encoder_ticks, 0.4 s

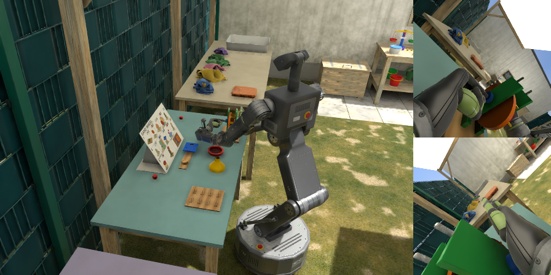R joints 36 6 -79 74 127 88 10, 565 -13 131, 96 29 -1, 29 -96 0, 29, tips 56 104 74, 27 143 97, 4 153 102, -17 145 97, -40 123 85. L joints 32 15 -19 43 -56 73 158, 530 82 112, -32 -95 4, -95 32 -6, 0, tips 21 -44 80, 18 -43 122, 6 -44 75, -10 -40 67, -22 -38 60. Torso joints 465. Base. Camera -1195 1392 1282, 71 -48 -52, -55 -84 2
2455,2114,1153,2895,3489,3050,2166,29,56,104,74,27,143,97,4,153,102,-17,145,97,-40,123,85,2413,2223,1827,2538,1412,2874,3849,0,21,-44,80,18,-43,122,6,-44,75,-10,-40,67,-22,-38,60,465,0,0,2048

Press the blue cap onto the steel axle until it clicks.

2452,2106,1153,2890,3485,3056,2164,29,56,104,74,27,143,96,4,153,102,-17,144,97,-40,123,85,2412,2223,1827,2539,1411,2873,3849,0,21,-44,80,17,-46,124,6,-43,75,-10,-40,67,-23,-38,61,465,0,0,2048
